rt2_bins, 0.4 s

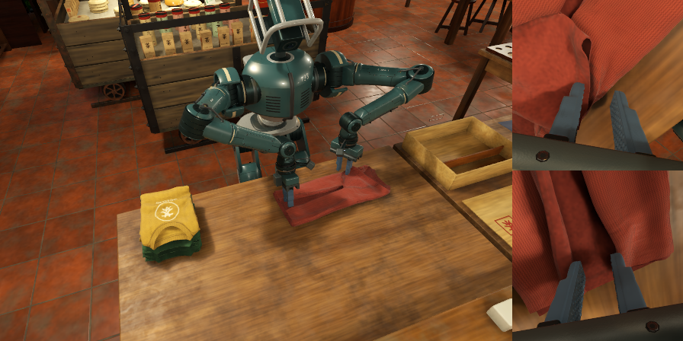R 410 -107 829, 28 0 -96, 96 -2 28, 27. L 331 156 831, 9 0 -100, -88 -47 -8, 28. Base. Camera 1102 -439 1691, -70 22 -68, 31 95 -2

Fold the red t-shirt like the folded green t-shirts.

0 121 129 139 142 152 131 134 130 136 139 117 135 106 135 128 128 128
